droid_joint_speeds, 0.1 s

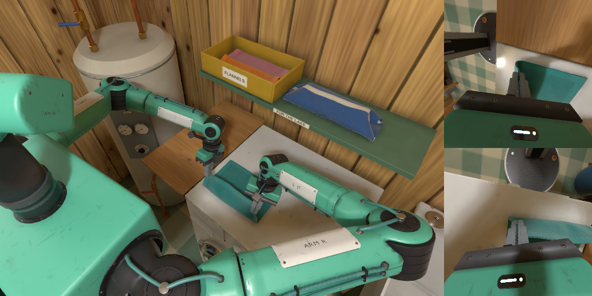R joints 92 46 -117 110 -79 69 -135, 461 -213 79, -30 9 -95, -20 97 16, 3. L joints 79 20 -99 93 96 -83 -25, 498 18 82, -30 -1 -95, 95 -13 -30, 3. Torso joints 728. Base. Camera 52 -377 899, 54 39 -75, 56 -83 -3

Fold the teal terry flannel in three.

[-0.21, -0.23, 0.11, -0.66, 0.60, 0.40, -0.56, 1.00, -0.15, -0.24, 0.06, -0.73, 0.44, -0.39, -0.46, 0.96, 0.000, 0.000, 0.000, 0.00]
